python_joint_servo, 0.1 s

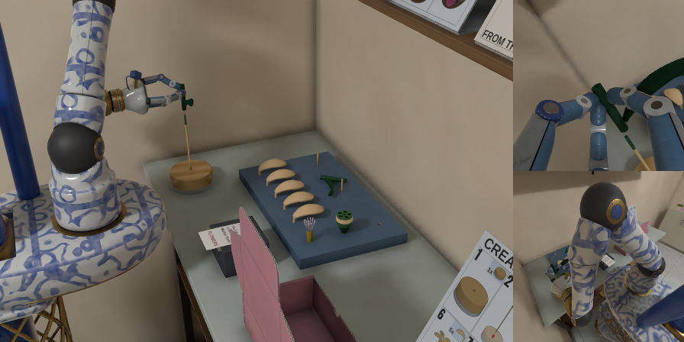R joints -60 39 25 130 -104 101 -48, 356 343 286, 100 2 -2, -1 -51 -86, 7, tips 0 -8 147, 17 9 147, -7 3 147. Torso joints 583. Base. Camera 23 -1288 958, 27 83 -49, 94 -34 -4
arm.servo_j([-1.042, 0.676, 0.442, 2.267, -1.822, 1.761, -0.835])
arm.gripper.move(0.007)
arm.move_thumb(0.000, -0.008, 0.147)
arm.move_index(0.017, 0.009, 0.147)
arm.move_middle(-0.007, 0.003, 0.147)
torso.move(0.583)
base.move(0.000, 0.000, 0.000)

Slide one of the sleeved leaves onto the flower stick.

arm.servo_j([-1.074, 0.703, 0.413, 2.225, -1.786, 1.762, -0.836])
arm.gripper.move(0.000)
arm.move_thumb(0.000, -0.005, 0.144)
arm.move_index(0.012, 0.006, 0.145)
arm.move_middle(-0.002, 0.001, 0.144)
torso.move(0.584)
